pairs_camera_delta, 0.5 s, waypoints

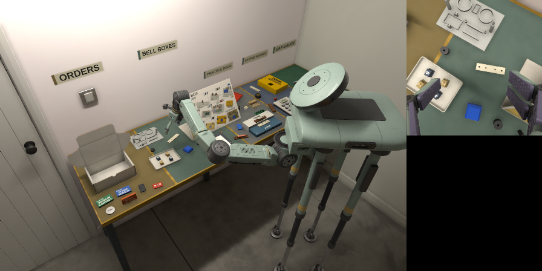R -186 -46 1721, -29 64 71, 44 -58 69, 109. Base. Camera 1221, -2 -76 -65

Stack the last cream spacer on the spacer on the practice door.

position x=+1 y=+37 z=+102 rotation rx=-8.6 ry=+18.7 rz=-6.8 | base forward=+0 left=+0 turn_left=+0.0
